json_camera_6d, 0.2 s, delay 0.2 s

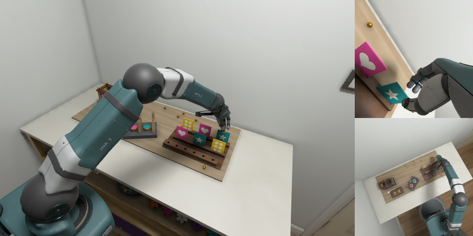R 230 52 938, 24 84 48, 44 -53 72, 21, tips 15 28 124, 23 65 126, 6 64 126. Base. Camera 724, 4 -79 -62
{"arm": {"position": [0.230, 0.052, 0.938], "rotation": [-0.863, -0.039, 0.503, 0.444, -0.535, 0.719], "gripper": 0.021, "thumb": [0.015, 0.028, 0.124], "index": [0.023, 0.065, 0.126], "middle": [0.006, 0.064, 0.126]}, "base": [0.000, 0.000, 0.000]}

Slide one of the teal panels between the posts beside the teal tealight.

{"arm": {"position": [0.231, 0.074, 0.957], "rotation": [-0.860, -0.056, 0.507, 0.455, -0.534, 0.712], "gripper": 0.021, "thumb": [0.015, 0.029, 0.124], "index": [0.024, 0.065, 0.125], "middle": [0.006, 0.065, 0.125]}, "base": [0.000, 0.000, 0.000]}
